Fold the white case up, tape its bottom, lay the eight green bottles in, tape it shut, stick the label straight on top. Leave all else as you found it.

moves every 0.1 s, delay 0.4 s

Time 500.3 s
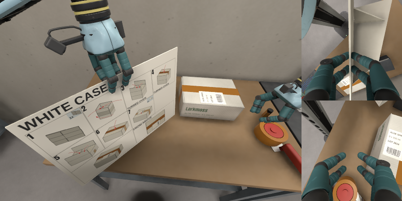C548 R604600329452587487474500596026t519479631i519521631m481521631r481479631e628560259 L489551317511598483443520580000t519504629i519491631m481492630r481504629e420523299 E500549

L539539491500535498500
L523532494500525499500
hold
hold
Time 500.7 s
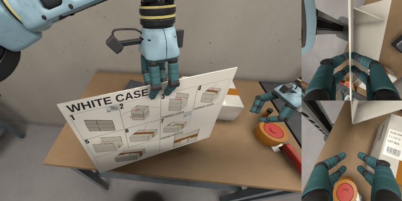C548 R604600329452587487474500596026t519479631i519521631m481521631r481479631e627561260 L513555312503598480480521596000t519504629i519491631m481492630r481504629e442523304 E500549

hold
hold
hold
hold
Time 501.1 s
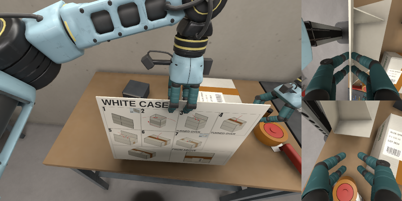C548 R604600329452587487474500596026t519479631i519521631m481521631r481479631e627560259 L521565310498598479507521598000t519504629i519491631m481492630r481504629e449527306 E500549

R498499499
L498499500
R497499499
hold
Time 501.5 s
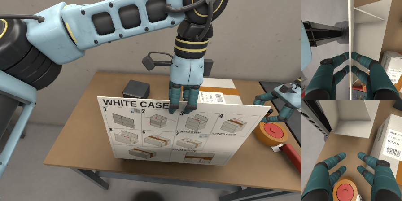C548 R604600329452587487474500596026t519479631i519521631m481521631r481479631e628561259 L521565310498598479507521598000t519504629i519491631m481492630r481504629e449527306 E500549

Lt500484491i500532478m500530480r500475484
hold
hold
L498508498
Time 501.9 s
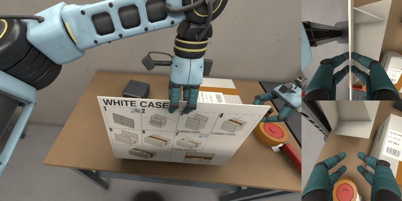C548 R604600329452587487474499596026t519479631i519521631m481521631r481479631e627561260 L521565311498598479507521598000t519504629i519491631m481492630r481504629e449527306 E500549

L498517498
L498522498
L498520500
L499515507
